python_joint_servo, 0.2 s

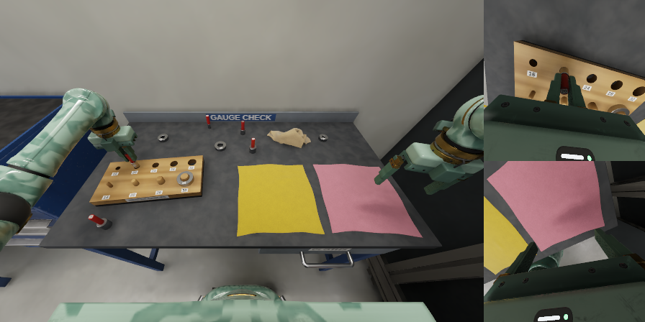R joints 32 81 -20 117 126 -122 87, 379 -432 980, -1 -1 -100, -26 -97 1, 110. L joints 57 45 -35 78 106 -132 72, 538 405 907, -1 0 -100, 16 -99 0, 14. Torso joints 316. Base. Head 0 50. Camera 152 0 1347, 64 0 -77, 0 -100 0
right.servo_j([0.558, 1.414, -0.346, 2.043, 2.205, -2.124, 1.514])
right.gripper.move(0.110)
left.servo_j([0.990, 0.794, -0.608, 1.359, 1.842, -2.298, 1.255])
left.gripper.move(0.014)
torso.move(0.316)
base.move(0.000, 0.000, 0.000)
head.move(-0.001, 0.871)

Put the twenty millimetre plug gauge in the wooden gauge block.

left.servo_j([0.987, 0.795, -0.608, 1.362, 1.842, -2.297, 1.255])
left.gripper.move(0.000)
head.move(-0.002, 0.872)
